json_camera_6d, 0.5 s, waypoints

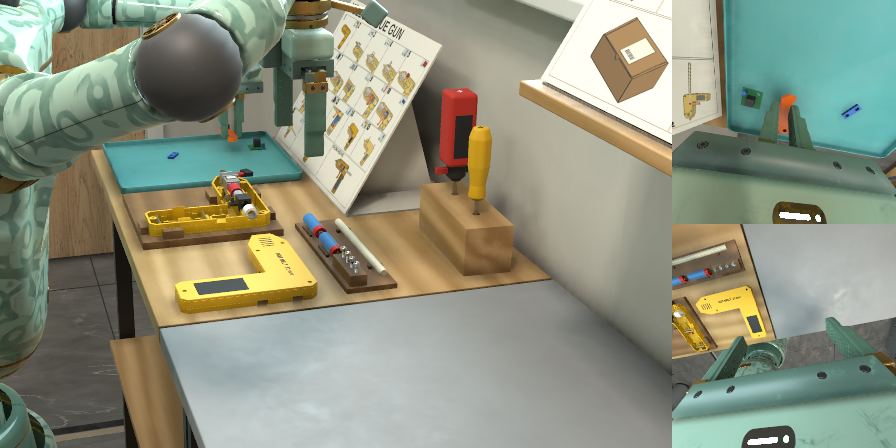R -43 -107 1252, -2 93 37, 32 36 -88, 110. L -191 -170 2009, -1 93 37, -95 11 -30, 14. Base. Camera 616, 2 -93 -36
{"right": {"position": [-0.043, -0.107, 1.252], "rotation": [0.948, -0.100, 0.301, 0.317, 0.356, -0.879], "gripper": 0.110}, "left": {"position": [-0.191, -0.170, 2.009], "rotation": [0.313, 0.358, -0.880, -0.950, 0.105, -0.296], "gripper": 0.014}, "base": [0.000, 0.000, 0.000]}

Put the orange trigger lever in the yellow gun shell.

{"right": {"position": [-0.043, -0.107, 1.252], "rotation": [0.948, -0.098, 0.301, 0.316, 0.350, -0.882], "gripper": 0.110}, "left": {"position": [-0.192, -0.177, 1.914], "rotation": [-0.121, 0.364, -0.923, -0.992, -0.063, 0.105], "gripper": 0.011}, "base": [0.000, 0.000, 0.000]}
